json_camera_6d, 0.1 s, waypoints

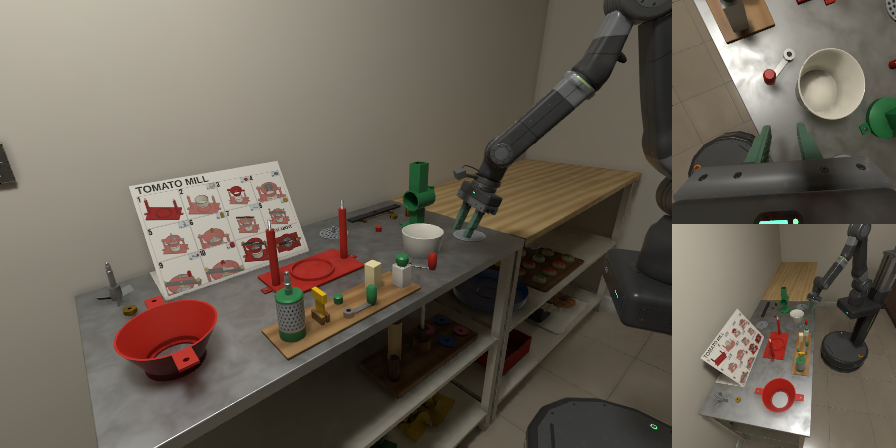R 347 14 970, -29 88 38, -30 -46 83, 36. Base. Camera 475, -4 -93 -36
{"arm": {"position": [0.347, 0.014, 0.970], "rotation": [-0.908, -0.129, -0.399, -0.301, -0.462, 0.834], "gripper": 0.036}, "base": [0.000, 0.000, 0.000]}

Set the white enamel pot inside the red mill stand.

{"arm": {"position": [0.345, 0.013, 0.970], "rotation": [-0.909, -0.130, -0.395, -0.297, -0.463, 0.835], "gripper": 0.036}, "base": [0.000, 0.000, 0.000]}
